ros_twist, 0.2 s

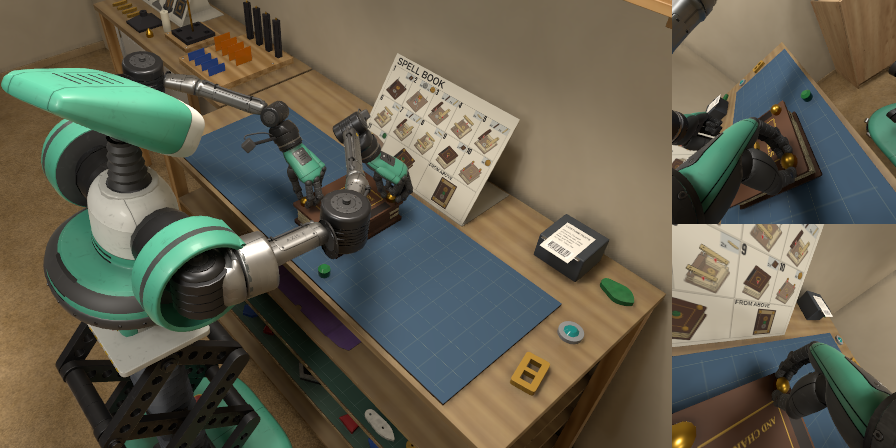R 631 -71 88, -2 -2 -100, 65 -76 0, 18, tips 16 31 124, 24 62 125, 7 66 125, -10 43 56, -22 42 51. L 454 51 90, 3 1 -100, -10 100 0, 20, tips 16 -30 124, 24 -64 125, 7 -64 125, -10 -42 56, -22 -41 51. Base. Camera -193 -859 1081, 46 56 -70, 77 -63 0

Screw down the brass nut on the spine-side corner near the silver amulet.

right_twist: {linear: {x: 0.001, y: 0.000, z: -0.002}, angular: {x: -0.01, y: 0.01, z: -0.13}}
right_gripper: {position: 0.020}
right_thumb: {thumb_x: -0.003, thumb_y: -0.024, thumb_z: 0.003}
right_index: {index_x: 0.001, index_y: 0.016, index_z: 0.001}
right_middle: {middle_x: 0.000, middle_y: 0.020, middle_z: 0.004}
right_ring: {ring_x: 0.000, ring_y: 0.000, ring_z: 0.000}
right_little: {little_x: 0.000, little_y: 0.000, little_z: 0.000}
left_twist: {linear: {x: 0.000, y: 0.000, z: 0.000}, angular: {x: 0.00, y: 0.00, z: -0.16}}
left_gripper: {position: 0.021}
left_thumb: {thumb_x: 0.001, thumb_y: 0.025, thumb_z: 0.001}
left_index: {index_x: 0.001, index_y: -0.017, index_z: 0.005}
left_middle: {middle_x: 0.002, middle_y: -0.015, middle_z: 0.003}
left_ring: {ring_x: 0.000, ring_y: 0.000, ring_z: 0.000}
left_little: {little_x: 0.000, little_y: 0.000, little_z: 0.000}
cmd_vel: {linear: {x: 0.000, y: 0.000}, angular: {z: 0.00}}
